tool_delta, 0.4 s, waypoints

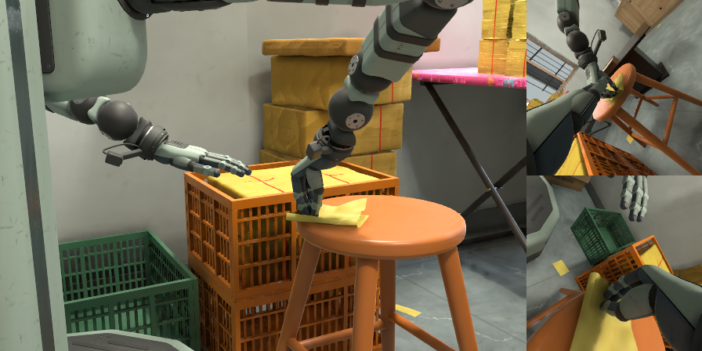R 78 283 976, 8 100 -3, -62 7 78, 4, tips 13 31 105, 18 47 106, 3 48 106, -11 49 102. L -109 260 994, 34 94 -1, -93 33 13, 25, tips 47 -87 62, 22 -121 81, 4 -129 86, -15 -122 81. Camera 748, 0 22 98, 100 2 0

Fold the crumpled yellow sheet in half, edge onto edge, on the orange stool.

R501500506501500500499t500500500i500501500m500499500r500500500 L500500500t500500500i500500500m500500500r500499499
